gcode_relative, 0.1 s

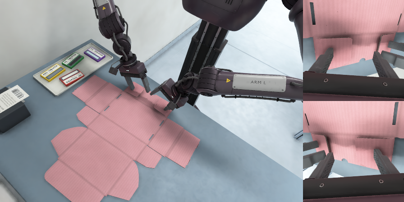R 331 -135 41, 1 48 -88, -1 -88 -48, 79. L 334 -29 41, 0 -49 -87, -2 -87 49, 79. Base. Camera 852 140 732, -57 -23 -79, -52 84 13

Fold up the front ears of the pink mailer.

T1 G91 G1 X0.8 Y-11.3 Z9.3 A-4.7 B0.5 C0.0 S80.0
T2 G91 G1 X0.0 Y12.3 Z7.3 A4.9 B-1.5 C0.4 S80.0
